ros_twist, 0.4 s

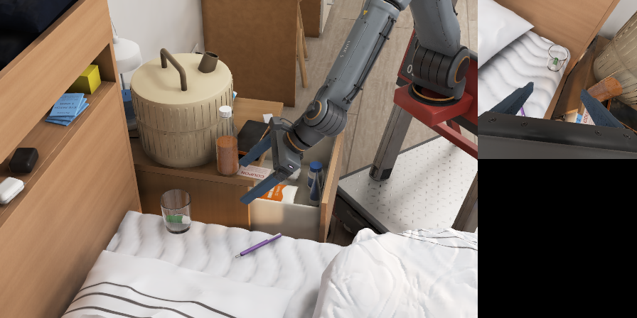R 808 34 639, 54 -42 -73, -48 -87 13, 116. Camera 1400 1072 1638, -38 -69 -62, -86 50 -3

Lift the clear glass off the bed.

twist: {linear: {x: 0.172, y: -0.083, z: -0.120}, angular: {x: 0.07, y: -0.35, z: -0.01}}
gripper: {position: 0.116}
